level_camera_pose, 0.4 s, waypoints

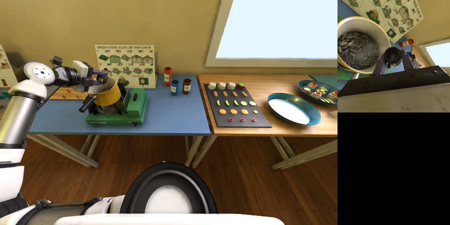R -317 306 473, 35 53 77, 49 -81 33, 38. Base. Head 0 50. Camera 567, 0 77 64, 100 0 0
R421576368535553577549419533038 B500500500 E500500

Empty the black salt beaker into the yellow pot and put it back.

R419575368556532577507406534032
